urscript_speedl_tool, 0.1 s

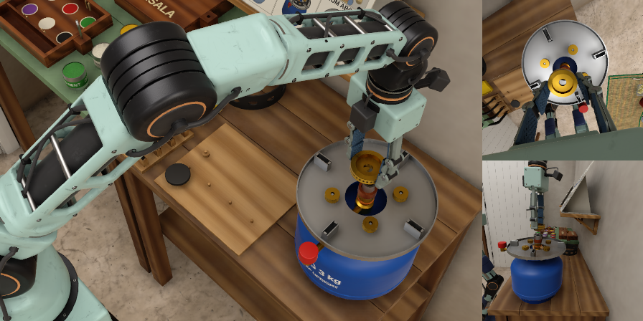R 188 898 614, -1 100 0, 58 0 -82, 57. Camera 1214, -2 82 57, 100 2 0

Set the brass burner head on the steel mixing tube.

speedl(in_tool([-0.004, 0.009, 0.056, 0.00, 0.00, 0.00]), a=5)
rq_move(167)
